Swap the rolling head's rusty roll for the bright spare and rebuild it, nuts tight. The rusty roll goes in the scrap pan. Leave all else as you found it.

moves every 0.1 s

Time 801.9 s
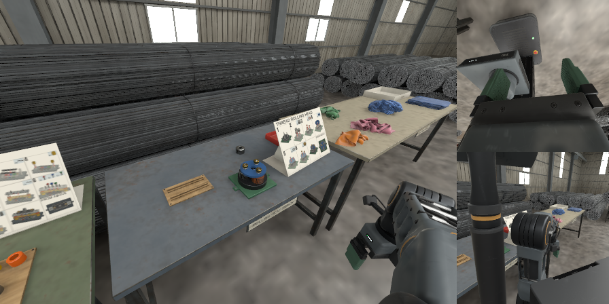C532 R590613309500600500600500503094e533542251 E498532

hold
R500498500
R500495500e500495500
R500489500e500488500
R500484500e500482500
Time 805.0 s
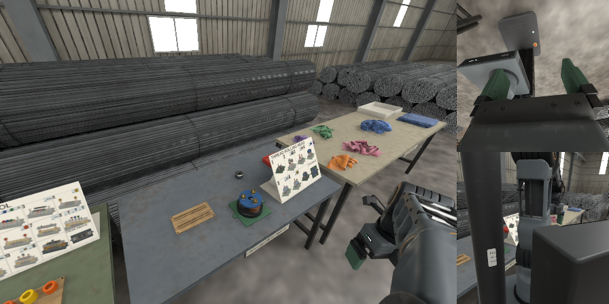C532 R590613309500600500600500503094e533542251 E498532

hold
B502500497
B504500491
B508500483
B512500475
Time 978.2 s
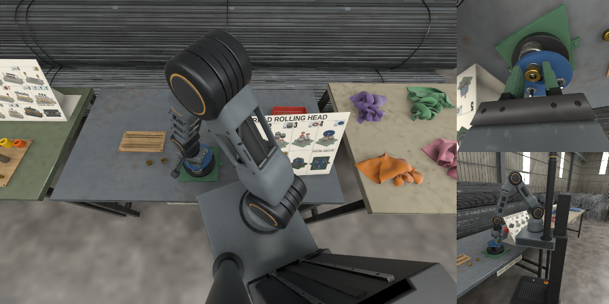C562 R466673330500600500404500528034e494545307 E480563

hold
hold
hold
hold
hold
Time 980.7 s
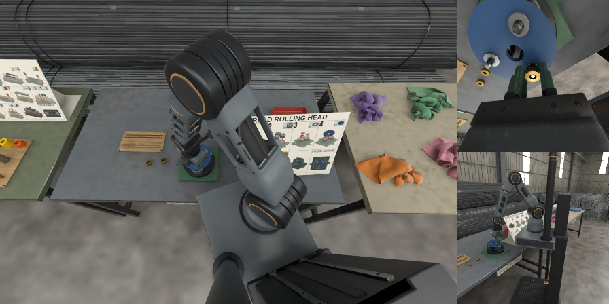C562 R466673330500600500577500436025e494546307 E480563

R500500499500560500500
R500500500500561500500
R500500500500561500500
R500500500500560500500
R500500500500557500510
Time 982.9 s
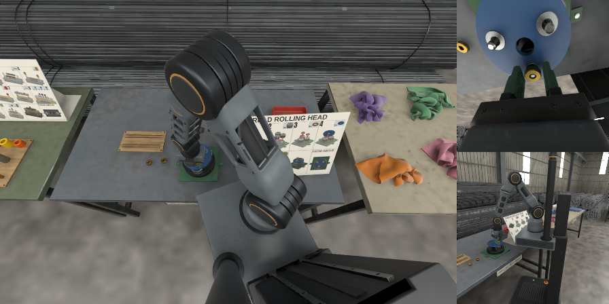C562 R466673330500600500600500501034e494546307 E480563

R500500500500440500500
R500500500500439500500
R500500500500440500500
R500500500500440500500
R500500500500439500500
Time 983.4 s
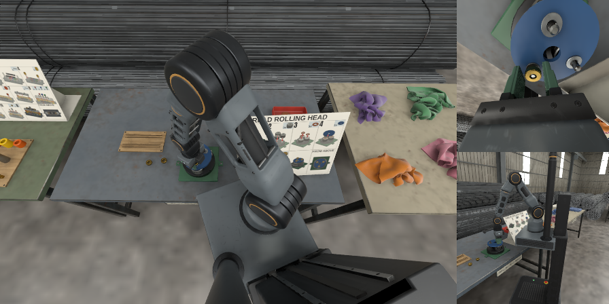C562 R466673330500600500543500590034e494546307 E480563

R500500500500440500500
R500500500500439500500
R500500500499440500500
R500500500500440500500
R500500501500439500500
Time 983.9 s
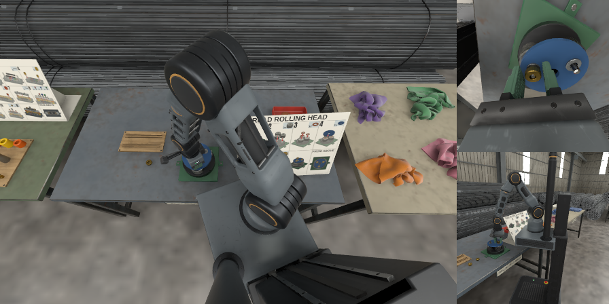C562 R466673330500600500437500578034e494546307 E480563

R500499500500439500500
R500500500500444500466
R500500500500464500500
hold
hold
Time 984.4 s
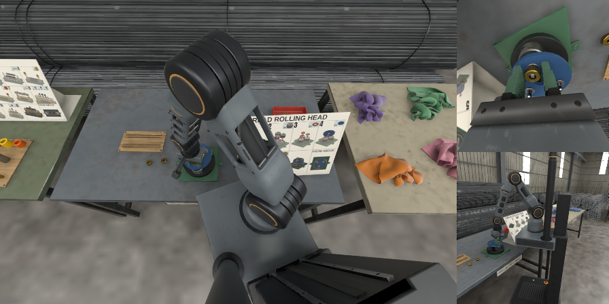C562 R466673330501600500403501523028e494546307 E480563

hold
hold
R500500500500504501500
R500500500500525500500
R500500500500547500500
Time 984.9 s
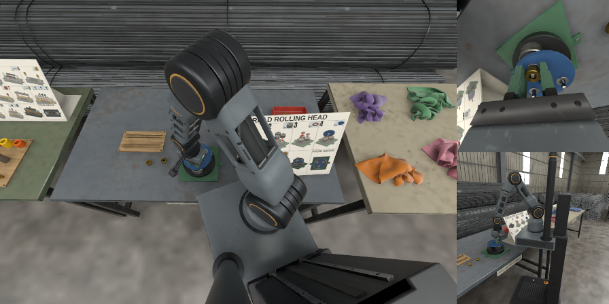C562 R466673330500600500412500547026e494546307 E480563

R500500500500558500500
R500500500500560500500
R500500500500561500500
R501500500500560500500
R501500500500561499500
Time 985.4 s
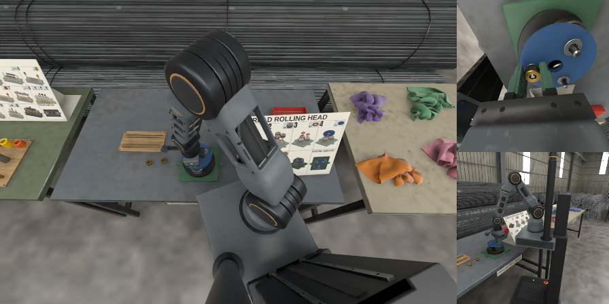C562 R466673330500600500492500600026e494546308 E480563

R501500500500560499500
R501500500500560500500
R501500500500561500500
R500500500500561500500
R500500499500560499500
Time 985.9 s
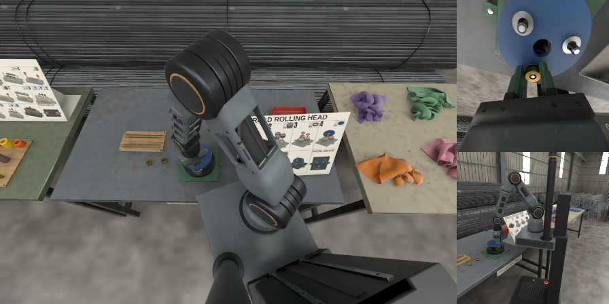C562 R466673330500600500591500542026e494546308 E480563

R500500499500560499500
R500500499500561500500
R500500499500561500500
R500500499500561500500
R500500500500561500500
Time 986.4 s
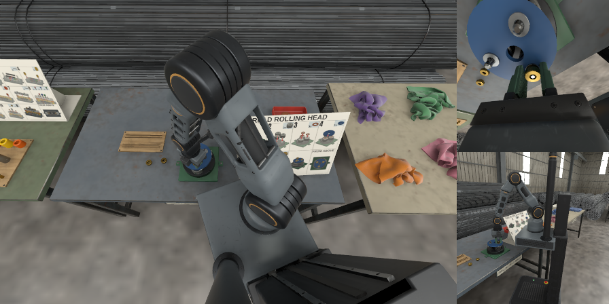C562 R466673330500600500577500436026e494546308 E480563

R500500500500561499500
R500500500500560499500
R500500500500560500500
R500500500500561500500
R500500500500557500510
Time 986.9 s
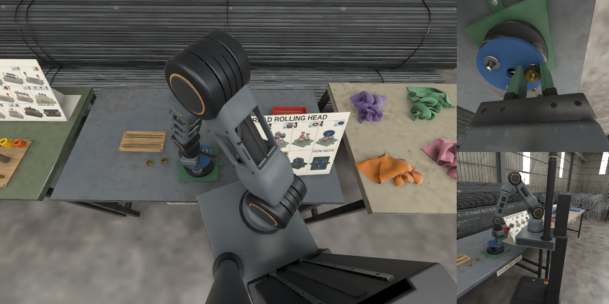C562 R467673330500600500477500403026e494546308 E480563

R500500500500536500508
R500500500500513500500
hold
hold
hold
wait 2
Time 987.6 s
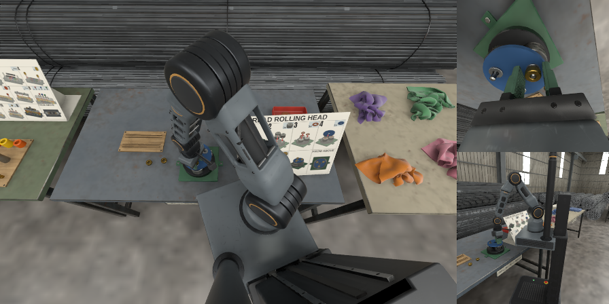C562 R467673330500600500457500410034e494546308 E480563

R500500500500475500500
R500500500500450500500
R500500500500440500500
R500500500500440500500
R500500500499440500500
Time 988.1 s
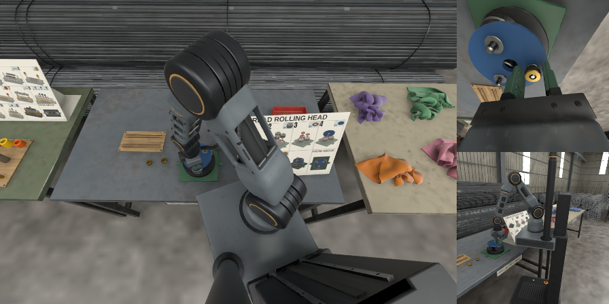C562 R466673330500600500544500410034e493546308 E480563

R500500500499439500500
R500500500500439500500
R500500500500440501500
R500499500500439501500
R500499500500440500500
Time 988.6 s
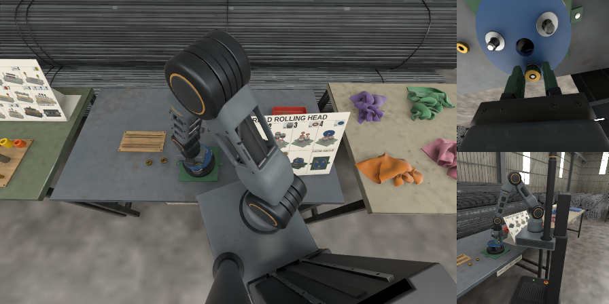C562 R466673330500600500600500501034e494546308 E480563

R500500500500440500500
R500500500500439500500
R500500501500439500500
R500500500500439500500
R500500500500439500500
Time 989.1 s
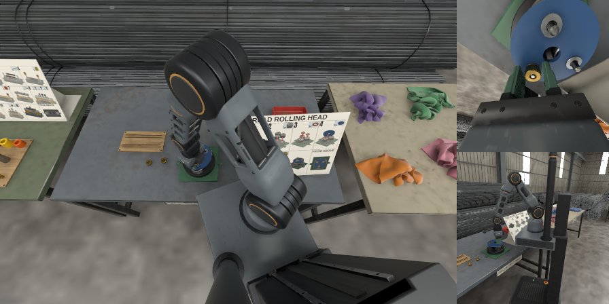C562 R466673330500600500552500586034e494546308 E480563

R500500500500440500500
R500500500500439500500
R500500500500440500500
R500500500500440500500
R500500500500440500500
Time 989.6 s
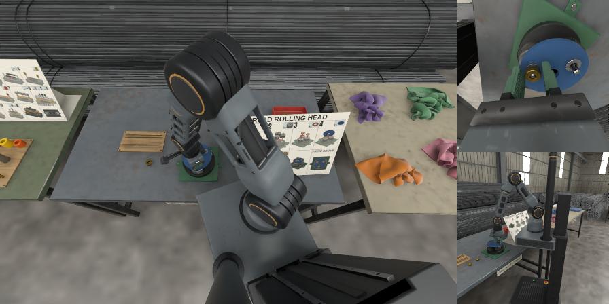C562 R466673330500600500446500584034e494546308 E480563

R500500500500439500500
R500500500500439500500
R500500500500439500500
R500500500499439500500
R500500500499440500500
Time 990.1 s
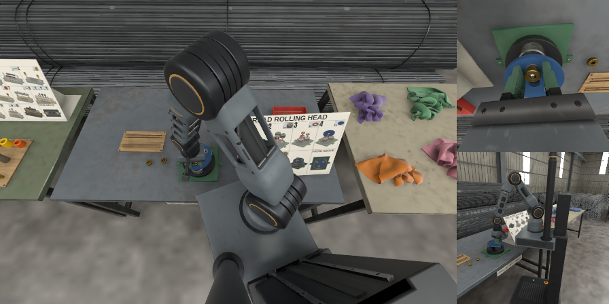C562 R466673330500600500401500488034e493546308 E480563

R501500500500443501466
R501500500500464501500
R500500500500487500500
hold
hold
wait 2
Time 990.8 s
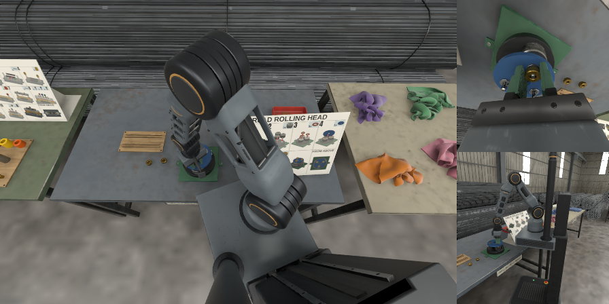C562 R466673330500600500421500439026e493546308 E480563

hold
R500500500500525500500
R500500500500550500500
R500500501500560500500
R500500501500560499500
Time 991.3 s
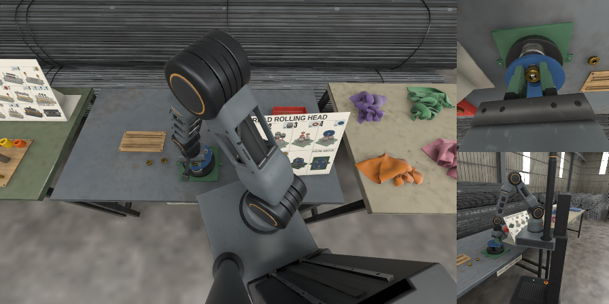C562 R467673330500600500400500491026e494546308 E480563

R500500501500561499500
R500500500500561499500
R500500500500560499500
R500500500500560499500
R501500500500561499500
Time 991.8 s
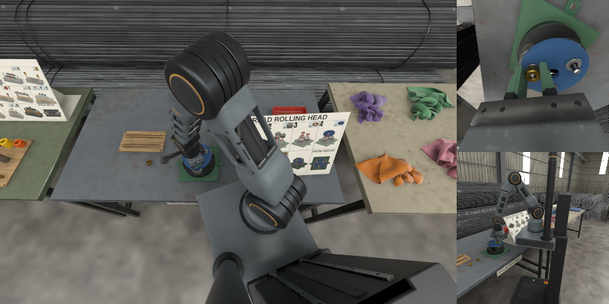C562 R466673330500600500458500591026e494546308 E480563

R501500500500561499500
R501500500500561499500
R501500500500561500500
R501500500500560500500
R501500500500560500500
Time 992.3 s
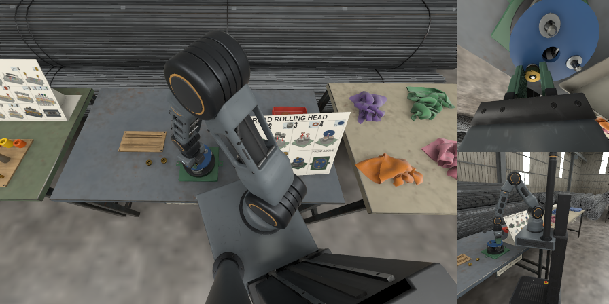C562 R466673330500600500564500577026e493546308 E480563

R501500499500560500500
R501500499500560500500
R500500499500561500500
R500500499500561500500
R500500499500561500500
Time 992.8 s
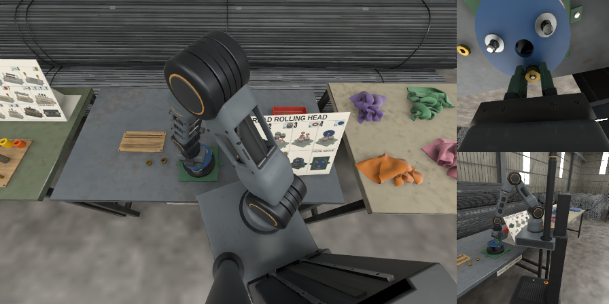C562 R466674330500600500599500488026e493546308 E480563

R500500499500561500500
R500500499500561500500
R500500499500561500500
R500500499500561500500
R499500500500561500500
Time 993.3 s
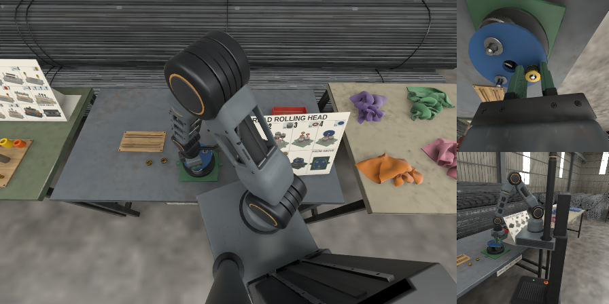C562 R466674330500600500522500402026e493546308 E480563

R500500500500561500500
R500500500500558500513
R500500500500538500500
hold
hold
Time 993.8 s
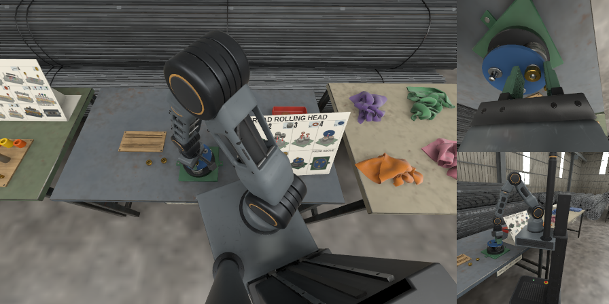C562 R466674330500600500457500410040e493546308 E480563

hold
hold
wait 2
R500488500
R498478499500497500500
R488478498500482500500
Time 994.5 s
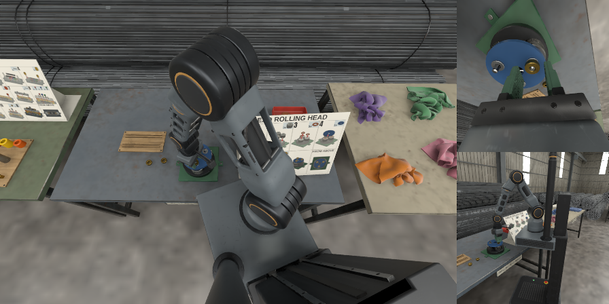C562 R465668330500600500461500408040e496543305 E480563

R476484498499465500500
R466493498499454500500
R464501498500449500500
R464506499500447500500
R463509501500447501500
